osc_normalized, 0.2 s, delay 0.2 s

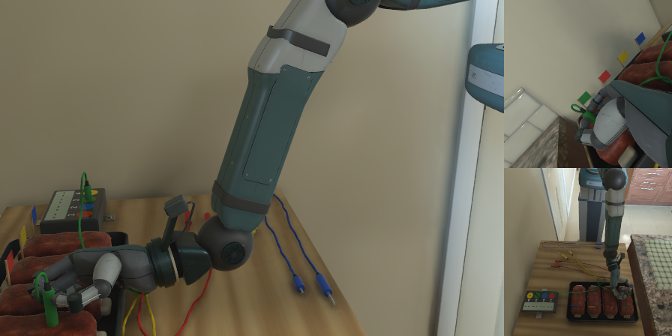R 763 199 83, 63 77 -13, 76 -64 -11, 9, tips 17 29 106, 18 64 108, 6 44 74. Base. Camera 583 795 444, -10 -94 -32, -99 11 0

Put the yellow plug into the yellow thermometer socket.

[-0.045, -0.061, 0.026, 0.001, 0.000, -0.015, 0.93, 0.000, 0.002, -0.003, 0.000, -0.002, -0.002, 0.000, -0.001, -0.005, 0.000, 0.000, 0.000]
